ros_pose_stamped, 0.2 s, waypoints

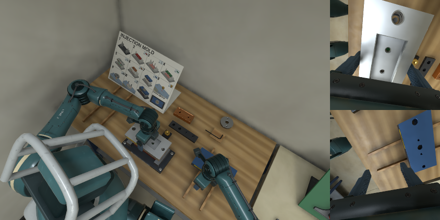R 315 -308 167, 1 0 -100, 94 -33 1, 71. L 382 -16 123, 0 0 -100, 99 -16 0, 100. Base. Camera 29 -206 1042, 50 18 -85, 45 -89 7
right_pose: {position: {x: 0.3148, y: -0.3077, z: 0.1672}, orientation: {x: 0.816, y: 0.577, z: 0.001, w: 0.003}}
right_gripper: {position: 0.0707}
left_pose: {position: {x: 0.3820, y: -0.0159, z: 0.1229}, orientation: {x: 0.760, y: 0.649, z: 0.001, w: 0.001}}
left_gripper: {position: 0.1000}
base: {forward: 0.0000, left: 0.0000, turn_left: 0.000}

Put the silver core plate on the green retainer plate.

right_pose: {position: {x: 0.3144, y: -0.3068, z: 0.1673}, orientation: {x: 0.815, y: 0.580, z: 0.000, w: 0.003}}
left_pose: {position: {x: 0.3812, y: -0.0180, z: 0.1179}, orientation: {x: 0.761, y: 0.649, z: 0.002, w: 0.002}}
left_gripper: {position: 0.0899}
base: {forward: -0.0003, left: 0.0004, turn_left: 0.000}
